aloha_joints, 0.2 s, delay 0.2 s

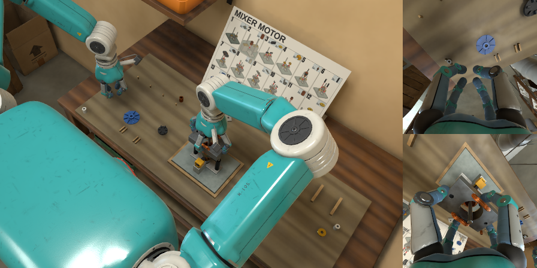R joints 112 33 -106 100 111 -60 -12, 416 -54 154, 2 0 -100, -1 100 0, 95, tips 0 -54 122, 34 0 122, 0 55 123, -30 0 122. L joints 109 72 -123 123 -82 54 -14, 377 298 120, 0 0 -100, 26 -97 0, 21, tips 0 17 123, 17 0 123, 0 -17 123, -17 0 123. Torso joints 499. Base. Camera -55 -352 1034, 45 31 -84, 64 -77 6
[1.907, 1.261, -2.152, 2.150, -1.434, 0.937, -0.239, 0.16, 0.000, 0.017, 0.123, 0.017, 0.000, 0.123, 0.000, -0.017, 0.123, -0.017, 0.000, 0.123, 1.952, 0.579, -1.845, 1.746, 1.942, -1.056, -0.208, 0.75, 0.000, -0.054, 0.122, 0.034, 0.000, 0.122, 0.000, 0.055, 0.123, -0.030, 0.000, 0.122, 0.499, 0.000, 0.000, 0.000]

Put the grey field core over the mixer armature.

[1.907, 1.262, -2.153, 2.151, -1.435, 0.937, -0.238, 0.17, 0.000, 0.017, 0.123, 0.018, 0.000, 0.124, 0.000, -0.017, 0.123, -0.017, 0.000, 0.123, 1.920, 0.562, -1.862, 1.745, 1.903, -1.028, -0.188, 0.63, 0.000, -0.013, 0.113, -0.011, 0.004, 0.095, 0.000, 0.000, 0.105, 0.012, 0.004, 0.095, 0.499, 0.000, 0.000, 0.000]
